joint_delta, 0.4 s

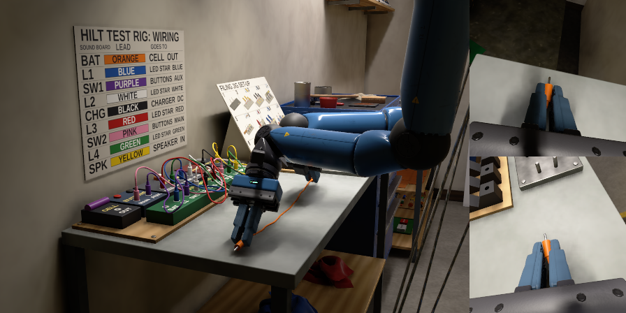R joints -25 2 87 -42 -108 -65, 410 -222 882, -2 -71 -70, -99 9 -6, 11. L joints -18 -1 91 -43 -102 -74, 410 265 878, 1 71 -71, 100 2 3, 11. Torso joints 776. Base. Camera 42 1092 1236, 41 -89 -22, -91 -42 -1

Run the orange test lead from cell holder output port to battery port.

R475486655509464564489 L552494647573458464489 B500500500
